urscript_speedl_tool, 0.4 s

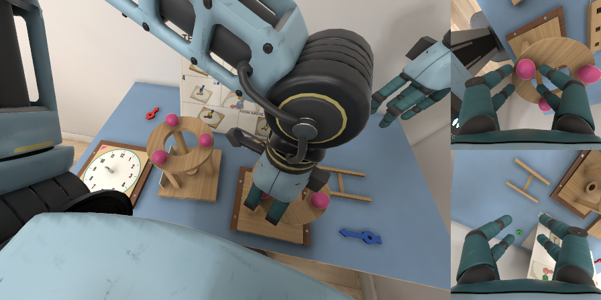R 343 267 259, 0 100 0, -94 0 -34, 40, tips 18 -29 131, 19 28 131, -19 27 130, -19 -28 131. L 86 311 99, 7 100 -5, 58 0 81, 39, tips 19 27 131, 19 -28 131, -19 -27 131, -19 27 131. Head 21 58. Camera 517, 0 85 53, 100 0 0

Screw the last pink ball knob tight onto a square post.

speedl(in_tool([0.000, 0.000, 0.000, 0.00, 0.00, 0.00]), a=5) # right
rq_move(163) # right
set_thumb([0.000, 0.000, 0.000]) # right
set_index([0.000, 0.000, 0.000]) # right
set_middle([0.000, 0.000, 0.000]) # right
set_ring([0.000, 0.000, 0.000]) # right
speedl(in_tool([0.016, 0.033, -0.001, -0.17, -0.02, -2.12]), a=5) # left
rq_move(166) # left
set_thumb([0.000, 0.000, 0.000]) # left
set_index([0.000, 0.000, 0.000]) # left
set_middle([0.000, 0.000, 0.000]) # left
set_ring([0.000, 0.000, 0.000]) # left
set_head([0.00, 0.00])
